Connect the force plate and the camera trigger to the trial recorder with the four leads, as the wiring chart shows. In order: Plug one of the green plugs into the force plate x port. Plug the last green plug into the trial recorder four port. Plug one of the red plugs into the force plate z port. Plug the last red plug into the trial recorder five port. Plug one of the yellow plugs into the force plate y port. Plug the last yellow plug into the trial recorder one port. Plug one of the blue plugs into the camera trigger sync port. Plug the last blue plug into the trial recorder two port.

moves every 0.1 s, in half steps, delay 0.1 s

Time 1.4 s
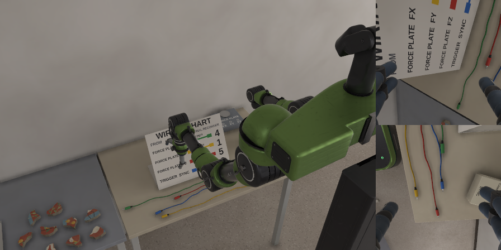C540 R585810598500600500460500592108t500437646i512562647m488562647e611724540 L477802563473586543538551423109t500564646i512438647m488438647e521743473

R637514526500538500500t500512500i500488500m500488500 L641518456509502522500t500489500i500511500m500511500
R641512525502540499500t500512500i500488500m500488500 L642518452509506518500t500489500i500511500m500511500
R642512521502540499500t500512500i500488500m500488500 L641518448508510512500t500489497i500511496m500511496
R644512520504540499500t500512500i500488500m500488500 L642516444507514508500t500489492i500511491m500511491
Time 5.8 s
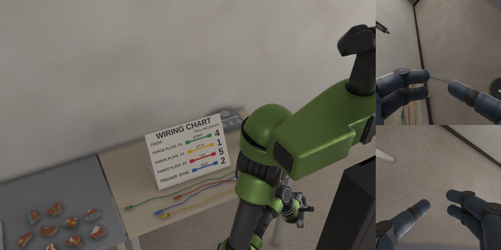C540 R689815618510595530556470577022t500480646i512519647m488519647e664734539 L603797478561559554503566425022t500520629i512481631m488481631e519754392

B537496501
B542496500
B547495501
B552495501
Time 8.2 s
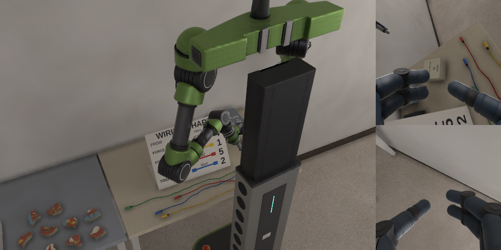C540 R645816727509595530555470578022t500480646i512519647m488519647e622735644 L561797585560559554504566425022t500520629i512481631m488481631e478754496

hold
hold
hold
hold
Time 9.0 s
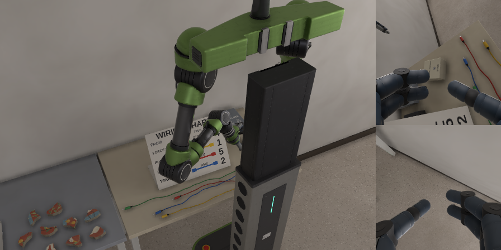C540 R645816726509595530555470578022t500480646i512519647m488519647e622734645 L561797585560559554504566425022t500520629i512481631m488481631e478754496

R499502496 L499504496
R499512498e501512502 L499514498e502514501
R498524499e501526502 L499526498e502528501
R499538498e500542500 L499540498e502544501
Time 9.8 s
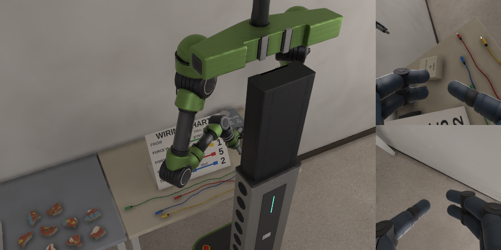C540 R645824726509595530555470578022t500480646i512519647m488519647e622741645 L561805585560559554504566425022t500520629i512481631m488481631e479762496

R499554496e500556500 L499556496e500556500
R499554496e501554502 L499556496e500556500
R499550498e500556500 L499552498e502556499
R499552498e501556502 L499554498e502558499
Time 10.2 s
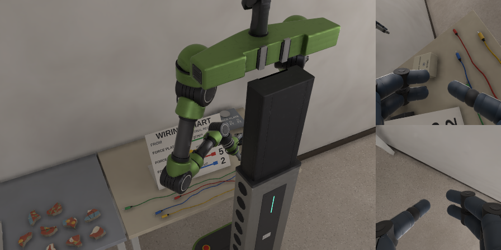C540 R645834726509595530555470578022t500480646i512519647m488519647e622750645 L561815585560559554504566425022t500520629i512481631m488481631e478770496

R499554498e501556502 L499556498e502558499
R499556496e501556502 L499558498e500558500
R499554496e500556500 L499556496e500556500
R499552496e500556500 L499554496e500556500
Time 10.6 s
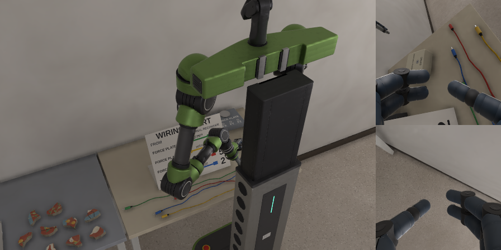C540 R645843726509595530555470578022t500480646i512519647m488519647e622759645 L561824585560559554504566425022t500520629i512481631m488481631e479779496

R499552498e500556500 L499552496e500556500
R499552498e501556502 L499554498e502558499
R499556498e501556502 L499558498e502558501
R499554498e501556502 L499558498e502558501
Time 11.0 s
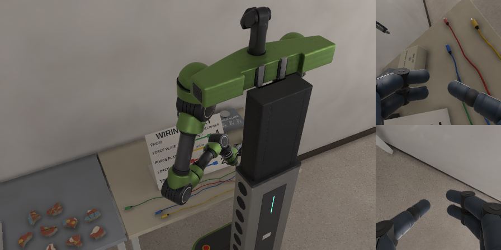C540 R645853726509595530555470578022t500480646i512519647m488519647e622770645 L561834585560559554504566425022t500520629i512481631m488481631e478791496

R499556498e501556502 L499558498e502558499
R499550498e499560498 L499552498e500558500
R499540496e498562494 L499542498e500556500
R499526496e498546494 L499528498e500542500
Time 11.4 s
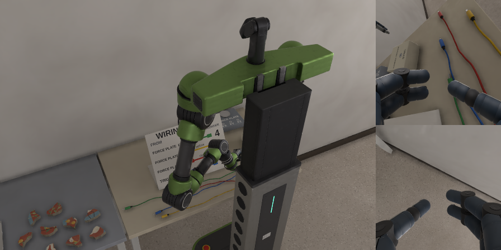C540 R645861726509595530555470578022t500480646i512519647m488519647e622777645 L561842585560559554504566425022t500520629i512481631m488481631e479797496

hold
hold
hold
hold
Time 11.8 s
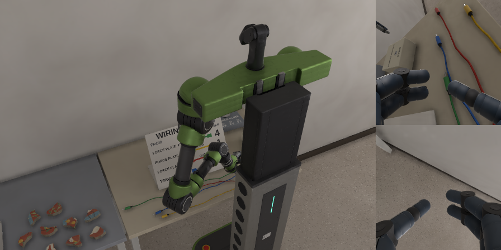C540 R645864726509595530555470578022t500480646i512519647m488519647e622783644 L561845585560559554504566425022t500520629i512481631m488481631e479803496

hold
L499510504494500500500
L499520511487500498500
L500534521478500496500
L499542525471500494500
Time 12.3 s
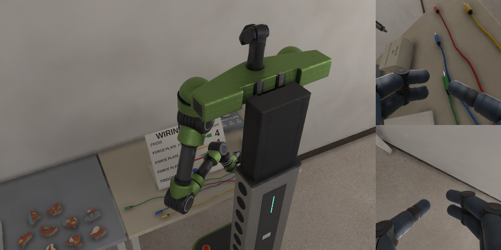C540 R645864726509595530555470578022t500480646i512519647m488519647e622783644 L561847586560561552504563422022t500520629i512481631m488481631e480803497

L498542528469500494500
L497538526471500494500
L495530520476500495500
L496522514482500495500
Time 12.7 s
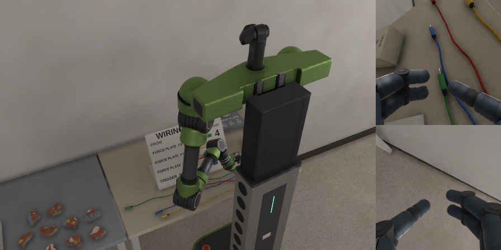C540 R645864726509595530555470578022t500480646i512519647m488519647e622783644 L561854591563566541506548412022t500520629i512481631m488481631e490807504

L496512507489500497500
hold
hold
hold
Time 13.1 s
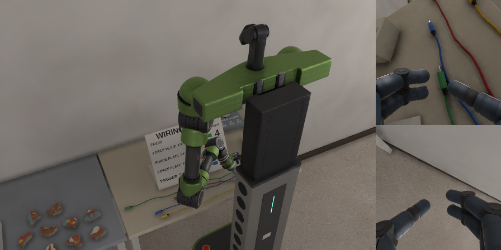C540 R645864726509595530555470578022t500480646i512519647m488519647e622783644 L561856592564567538507543410022t500520629i512481631m488481631e492808506

L504508499t500496501i500504500m500504500
L506516500501500502500t500498499i500502499m500502499
L509522502t500491495i500507497m500507497
L509522502t500497499i500502499m500502499
L507522502t500493497i500506498m500506498
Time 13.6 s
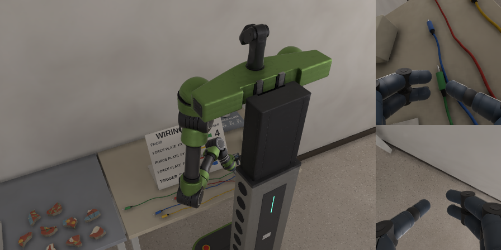C540 R645864726509595530555470578022t500480646i512519647m488519647e622783644 L562858592563568538507543410011t500514627i512486629m488486629e492809507

L504520501500502500500t500501502i500500501m500500501
L502518499t500503503i500499502m500499502
L499514498t500504503
hold
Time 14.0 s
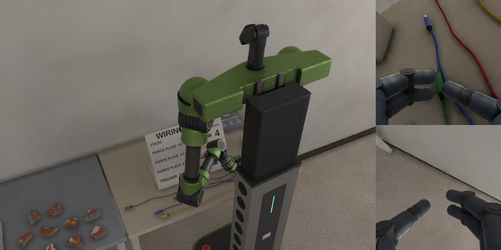C540 R645864726509595530555470578022t500480646i512519647m488519647e622783644 L562862593563568537506543410011t500514629i512487630m488487630e492809508

Li500499500m500499500
L499502498
hold
hold
hold
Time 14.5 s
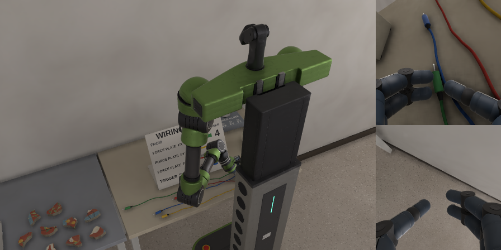C540 R645865726509595530555470578022t500480646i512519647m488519647e622783644 L562863593563568537506543410013t500515629i512485631m488485631e492809509

hold
L499502496
L499504496
L499506496
L499506498
L499506498
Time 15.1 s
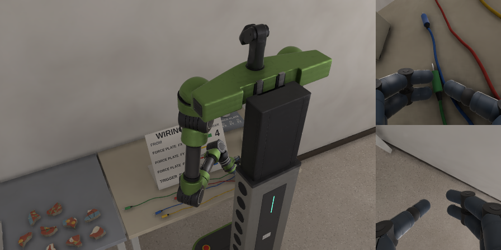C540 R645864726509595530555470578022t500480646i512519647m488519647e622783644 L562863592563568537506543410013t500515629i512485631m488485631e492809508

L499498498
hold
hold
Lt500502501
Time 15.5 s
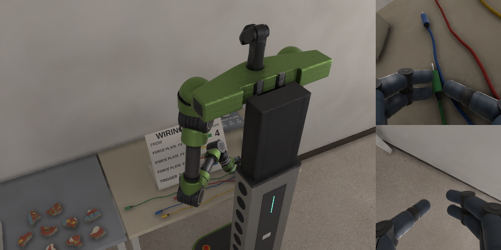C540 R645865726509595530555470578022t500480646i512519647m488519647e622783644 L562863592563568537506543410013t500515629i512485631m488485631e492809509

hold
L499500498
Lt500501501
Lt500497501i500503500m500503500
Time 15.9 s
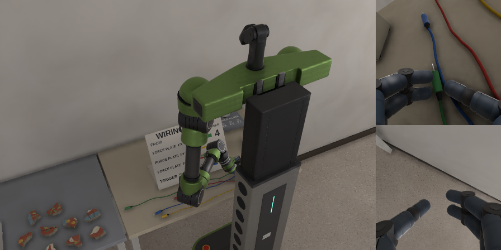C540 R645864726509595530555470578022t500480646i512519647m488519647e622783644 L562863592563568537506543410013t500516629i512485631m488485631e492809508

L499502498t500495500i500505500m500505500
L499504498t500495500i500505500m500505500
Lt500495500i500505500m500505500
Lt500497500i500505500m500500499
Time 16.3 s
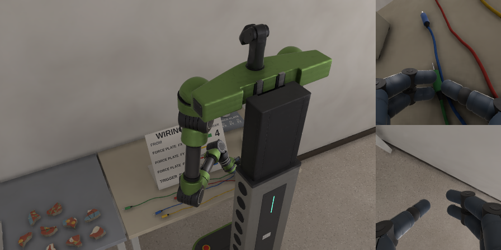C540 R645865726509595530555470578022t500480646i512519647m488519647e622783644 L562863592563568537506543410004t500511630i512491631m488489631e492809509

Lt500500499i500505500m500500499
Lt500501499i500505500
Li500505500
Li500503500
